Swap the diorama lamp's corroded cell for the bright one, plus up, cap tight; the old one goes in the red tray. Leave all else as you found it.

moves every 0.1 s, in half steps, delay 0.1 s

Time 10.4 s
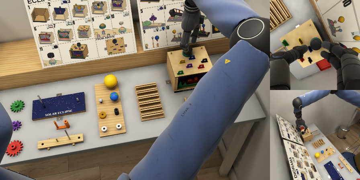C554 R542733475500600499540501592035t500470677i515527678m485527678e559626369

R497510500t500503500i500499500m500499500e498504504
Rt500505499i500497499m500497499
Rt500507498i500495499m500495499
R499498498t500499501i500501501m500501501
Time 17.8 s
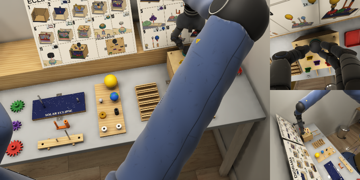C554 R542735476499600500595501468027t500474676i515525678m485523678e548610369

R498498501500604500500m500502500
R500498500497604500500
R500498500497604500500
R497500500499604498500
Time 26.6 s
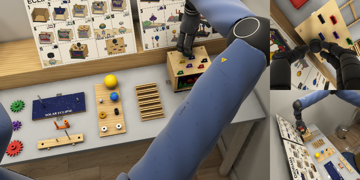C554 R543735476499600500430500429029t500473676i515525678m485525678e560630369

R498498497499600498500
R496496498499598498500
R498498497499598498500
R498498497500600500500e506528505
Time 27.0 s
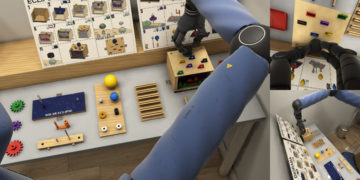C554 R543735476500600500400500495029t500473676i515525678m485525678e562635370

R498500497500600500500
R498496497500598500500e501522509
R496496498499596498500e499516506
R496498498499596498500e496508505
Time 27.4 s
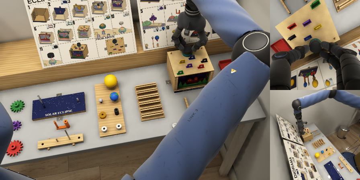C554 R543735475500600500417500556029t500473676i515525678m485525678e564638370

R496500498500596500500e498506504
R496498498500594500500e498506504
R498496497500594500500e500506503
R496496498499596498500e496506505
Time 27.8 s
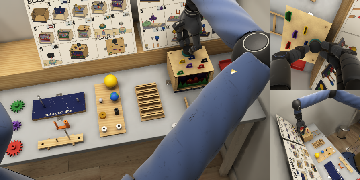C554 R543735475500600500482500598029t500473676i515525678m485525678e564638369

R496496498499596498500e496506505
R494498499500594500500e496504505
R494498499502594499500e498506504
R497498500500594497500e496508505
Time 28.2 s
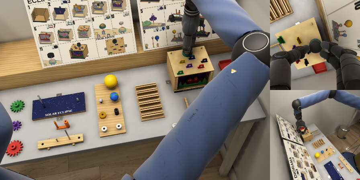C554 R543735475500600500542500591029t500473676i515525678m485525678e564638369

R497498500500570500500
R497496500500534500500
hold
hold
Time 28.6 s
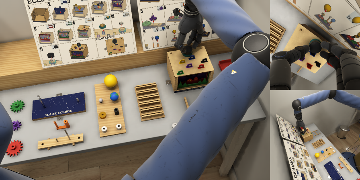C554 R543735475500600500575500566029t500473676i515525678m485525678e564639370

hold
hold
R496498498500496500500t500504500i500496500m500496500e493494505
R496498498501492502500t500502500i500498500m500499500e492484503
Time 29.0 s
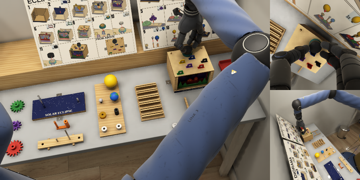C554 R542735475500600500574500567026t500475676i515523678m485524678e563638370

R497500500500488500500t500502500i500497500m500498500e491484501
R499502498500484500500t500502500m500499500
R499502498500476500500t500505499i500497499m500497499
R499504498500464500500i500497499
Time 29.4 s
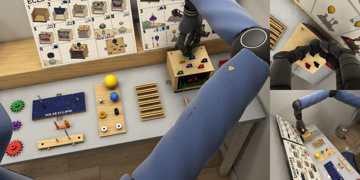C554 R542736475500600500566500575024t500477676i515522678m485523678e563635369

R499502498500438500500i500496499m500497500
R499502498500414500500m500497500
R500502497500402500500
R500502497500398500500e488480501
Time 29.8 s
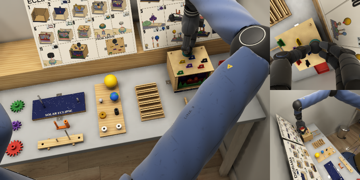C554 R543736475500600500506500600022t500477676i515521678m485522678e561632369

R500502500500396500500
R500504500500396500500
R500502500501396502500i500498499e485476503
R500502500503396500500
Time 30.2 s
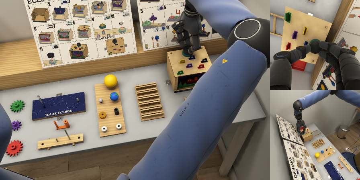C554 R543736475499600500435500576022t500477676i515521677m485522678e558626369

R500504500502396499500
R500504500500396500500i500498500e476476507
R498502501500394500500
R498502501500392500500
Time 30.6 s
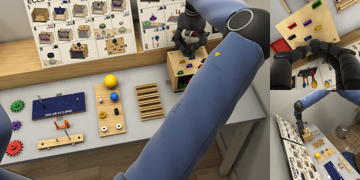C554 R543736475500600500402500519022t500477676i515522678m485522678e554619369

R498504501500392500500e471472508
R497504502503392500500
R496502501503392500500
R496504501500390500500e462472509
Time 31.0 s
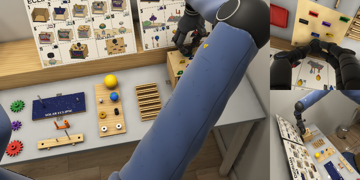C554 R543735476499600500424500435022t500478676i515522678m485522678e549611370

R496504501500390500500i500497499m500497499
R494502499502390499500
R496502498503392500500
R496504498501396502500e484494509
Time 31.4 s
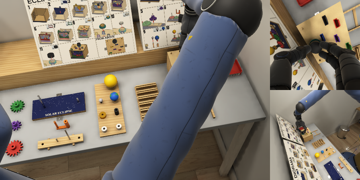C554 R543735476500600500484500401022t500478676i515522678m485522678e540603370

R496502498500400500500e496506508
R496504498500402500500e502510506
R496504498500402500500e501510504
R496502498500400500500e501510504
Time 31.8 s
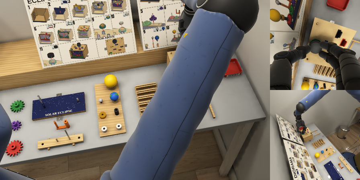C554 R542735476500600500561500421022t500477676i515522677m485522678e540603371

R496502498500400500500e502510503
R496504498500400500500e503510505
R498504497500400500500e503510505
R498502497500402500500e503510505
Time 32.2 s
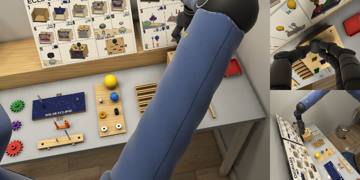C554 R542735476500600500598500483022t500477676i515521677m485522678e540603371

R498502497500402500500e502510503
R498504497500420500500e501510504
R498504497500456500500i500498500
hold
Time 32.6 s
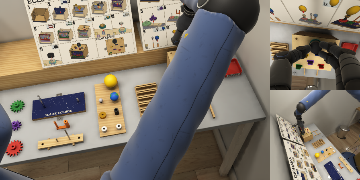C554 R542735475500600500596500528022t500477676i515522677m485522678e540602370

hold
R497498500e506514505
R497492500500508500500t500501500i500499500m500499500e511516505
R497492500500542500500t500499500i500501500m500501500e521528505
